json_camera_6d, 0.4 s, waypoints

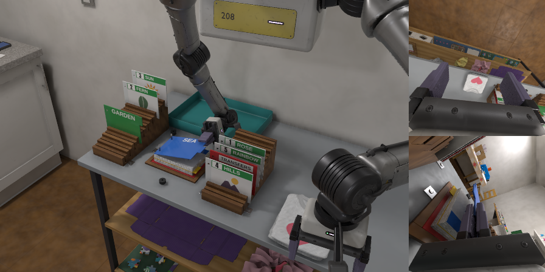R -1 20 1470, -51 52 -69, -23 -85 -48, 5. L 206 207 674, 0 82 57, -92 -23 33, 94. Base. Camera 943, 0 -82 -57
{"right": {"position": [-0.001, 0.020, 1.470], "rotation": [0.831, 0.086, -0.550, -0.228, -0.849, -0.477], "gripper": 0.005}, "left": {"position": [0.206, 0.207, 0.674], "rotation": [-0.401, 0.525, -0.751, -0.916, -0.230, 0.329], "gripper": 0.094}, "base": [0.000, 0.000, 0.000]}

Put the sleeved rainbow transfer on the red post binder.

{"right": {"position": [0.001, 0.020, 1.469], "rotation": [0.832, 0.089, -0.548, -0.224, -0.849, -0.479], "gripper": 0.018}, "left": {"position": [0.206, 0.207, 0.674], "rotation": [-0.401, 0.525, -0.751, -0.916, -0.230, 0.329], "gripper": 0.094}, "base": [0.000, 0.000, 0.000]}
